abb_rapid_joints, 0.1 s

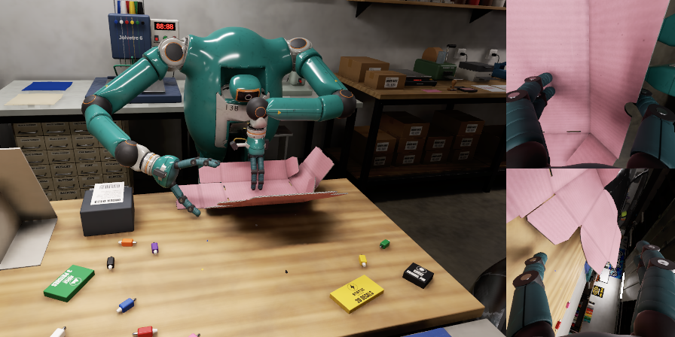R joints 28 58 -31 92 133 -33 -92, 527 -199 93, 50 82 -26, -7 34 94, 126, tips 0 -75 145, 12 74 146, -12 74 147. L joints 73 27 -72 106 70 -92 86, 339 -7 20, -2 0 -100, -100 9 2, 110, tips 0 64 146, 12 -63 146, -12 -62 147. Torso joints 485. Base. Camera 1390 -321 564, -87 26 -43, 26 96 5
T_ROB_R: MoveAbsJ [27.9,58.3,-30.9,92.1,132.9,-33.5,-92.0], vmax, fine, tool0;
T_ROB_R: g_MoveTo 126.1;
T_ROB_R: Set_thumb [0.0,-75.2,145.5];
T_ROB_R: Set_index [11.5,73.7,146.5];
T_ROB_R: Set_middle [-11.5,74.1,146.6];
T_ROB_L: MoveAbsJ [72.6,26.9,-72.1,105.9,70.3,-91.7,86.0], vmax, fine, tool0;
T_ROB_L: g_MoveTo 109.7;
T_ROB_L: Set_thumb [0.0,64.1,145.5];
T_ROB_L: Set_index [11.5,-62.9,146.3];
T_ROB_L: Set_middle [-11.5,-62.3,146.7];
Set_torso [485.3];
Set_base [0.0,0.0,0.0];

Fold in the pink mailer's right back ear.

T_ROB_R: MoveAbsJ [32.2,56.6,-34.9,90.5,132.5,-30.8,-91.3], vmax, fine, tool0;
T_ROB_R: Set_thumb [0.0,-74.5,145.3];
T_ROB_R: Set_index [11.5,74.0,147.1];
T_ROB_R: Set_middle [-11.5,74.1,147.1];
T_ROB_L: MoveAbsJ [72.4,26.8,-71.8,104.0,71.9,-91.3,83.9], vmax, fine, tool0;
T_ROB_L: g_MoveTo 111.4;
T_ROB_L: Set_thumb [0.0,64.2,145.1];
T_ROB_L: Set_index [11.5,-63.5,146.2];
T_ROB_L: Set_middle [-11.5,-67.3,145.7];
Set_torso [483.8];
